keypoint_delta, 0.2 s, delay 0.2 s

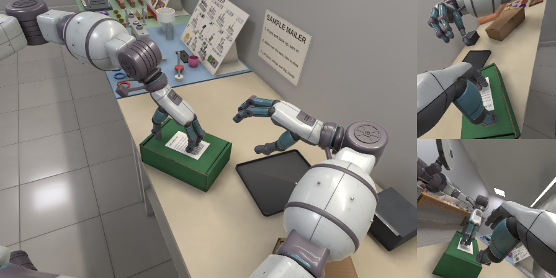R 135 481 553, -63 69 36, -57 -72 40, 78, tips 21 9 154, 30 107 155, 6 107 155. L -67 586 626, -9 100 3, -95 -10 29, 78, tips 21 -9 153, 30 -107 154, 6 -107 155. Base. Camera 690, 4 68 74, 100 -6 0

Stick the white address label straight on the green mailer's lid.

R499499501500501499500501499t500500500i500500500m500500500 L486506509495500500503501497t500500500i499501500m500500500 B500500500
